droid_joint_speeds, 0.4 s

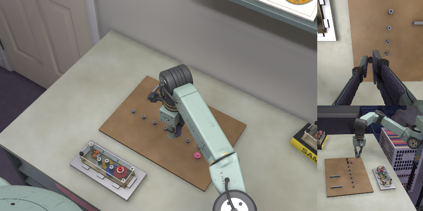R joints 38 106 -77 102 -72 99 -31, 687 129 129, 1 0 -100, 99 14 1, 9. Torso joints 600. Base. Camera 148 -277 1148, 46 40 -80, 66 -75 1

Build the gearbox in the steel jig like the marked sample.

[0.11, 0.07, 0.18, 0.62, 0.21, -0.10, 0.55, 1.00, 0.000, 0.000, 0.000, 0.000]
